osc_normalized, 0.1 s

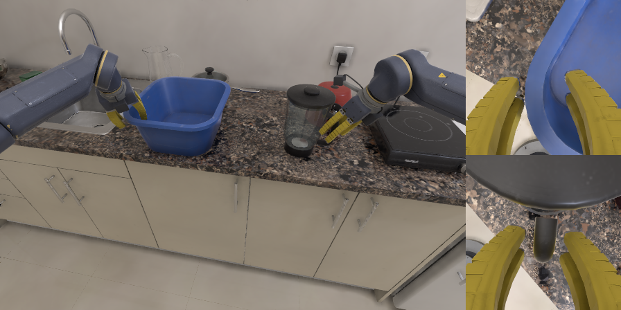R 643 -430 132, 39 18 -90, 39 -92 -2, 43. L 852 179 125, 46 -3 -89, 23 -96 15, 52. Camera 125 -16 547, 74 -15 -65, -19 -98 1

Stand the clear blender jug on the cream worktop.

[0.000, 0.000, 0.000, 0.000, 0.000, 0.000, 0.19, 0.000, 0.000, 0.000, 0.000, 0.000, 0.000, -0.05]
